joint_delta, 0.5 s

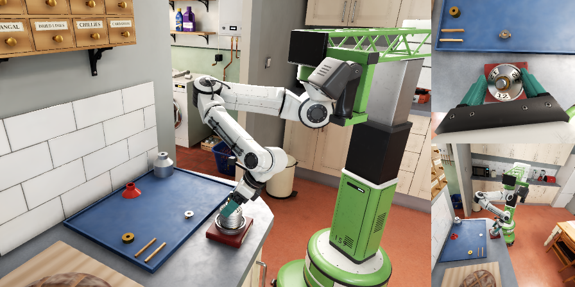R joints 40 99 -111 136 -118 97 147, 661 -5 107, 36 -41 -84, -74 -67 0, 72. Torso joints 502. Base. Camera 1120 692 689, -46 -79 -40, -87 50 1

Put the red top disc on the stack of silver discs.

R500500500501500501501511 B500500500
